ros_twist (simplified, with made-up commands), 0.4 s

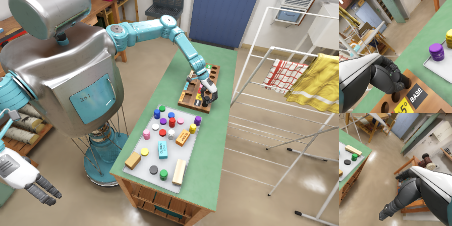R 369 -330 308, 0 0 -100, 100 0 0, 96, tips 15 -12 123, 21 106 124, 4 106 125. L 510 449 78, 1 -1 -100, -99 -10 -1, 27, tips 15 -25 124, 25 -67 125, 6 -68 125. Base. Camera 710 -257 797, -34 53 -78, 81 58 4

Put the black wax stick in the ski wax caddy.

right_twist: {linear: {x: 0.000, y: 0.000, z: 0.000}, angular: {x: 0.00, y: 0.00, z: 0.00}}
right_gripper: {position: 0.096}
right_thumb: {thumb_x: 0.000, thumb_y: 0.000, thumb_z: 0.000}
right_index: {index_x: 0.000, index_y: 0.000, index_z: 0.000}
right_middle: {middle_x: 0.000, middle_y: 0.000, middle_z: 0.000}
left_twist: {linear: {x: -0.003, y: 0.001, z: -0.008}, angular: {x: 0.00, y: 0.00, z: 0.00}}
left_gripper: {position: 0.013}
left_thumb: {thumb_x: 0.000, thumb_y: 0.000, thumb_z: 0.000}
left_index: {index_x: 0.000, index_y: 0.000, index_z: 0.000}
left_middle: {middle_x: 0.000, middle_y: 0.000, middle_z: 0.000}
cmd_vel: {linear: {x: 0.000, y: 0.000}, angular: {z: 0.000}}
